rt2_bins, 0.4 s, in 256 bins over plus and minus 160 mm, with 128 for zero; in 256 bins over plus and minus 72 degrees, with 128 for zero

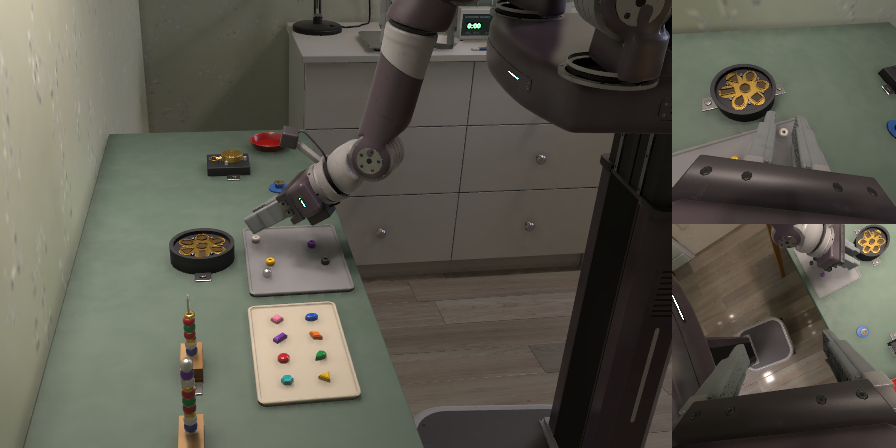R 280 -46 290, 6 43 -90, 98 -21 -4, 94. L 532 116 50, 75 -29 -60, -37 -93 0, 23. Base. Camera 503 1166 582, -8 -89 -46, -100 7 3

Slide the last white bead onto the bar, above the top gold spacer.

0 128 128 128 128 128 128 0 131 125 122 128 128 128 192 128 128 128
